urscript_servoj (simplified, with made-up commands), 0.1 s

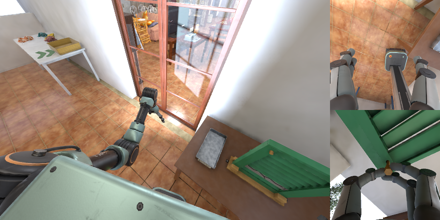R joints -47 61 75 -103 -52 117, 363 -704 389, 93 -36 -1, 33 83 45, 0, tips 0 -7 130, 12 17 131, -12 -1 130. L joints 25 0 83 0 -109 90, 545 236 332, 0 0 -100, 0 -100 0, 126, tips 0 75 145, 12 -74 147, -12 -74 147. Torso joints 937. Base. Head 17 50. Camera 126 20 980, 61 19 -77, 29 -96 0
right: servoj([-0.8123, 1.0680, 1.3036, -1.7965, -0.9038, 2.0444])
right: rq_move(255)
right: set_thumb([0.000, -0.007, 0.130])
right: set_index([0.012, 0.017, 0.131])
right: set_middle([-0.012, -0.001, 0.130])
left: servoj([0.4430, 0.0003, 1.4515, -0.0005, -1.8949, 1.5705])
left: rq_move(0)
left: set_thumb([0.000, 0.075, 0.145])
left: set_index([0.012, -0.074, 0.147])
left: set_middle([-0.012, -0.074, 0.147])
set_torso([0.937])
set_base([0.000, 0.000, 0.0000])
set_head([0.2972, 0.8712])

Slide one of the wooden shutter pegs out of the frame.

right: servoj([-0.8181, 1.0720, 1.3061, -1.7938, -0.9068, 2.0510])
right: set_thumb([0.000, -0.006, 0.130])
